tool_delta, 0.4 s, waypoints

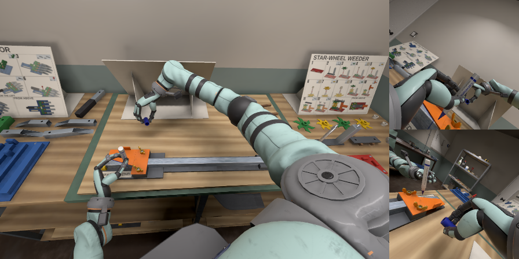R -165 433 422, -10 95 -31, -91 -22 -36, 15, tips 13 24 105, 17 52 106, 4 52 105. L -199 426 248, 60 -11 79, 77 33 -54, 9, tips 15 -27 105, 18 -49 106, 3 -48 104. Base. Head -33 44. Camera 551, 4 75 66, 100 -6 0

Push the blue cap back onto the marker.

R499501500500500500485t501515496i500490497m500496499 L504497516457486529491t500487496i499508497m501505498 B500500500 E500500
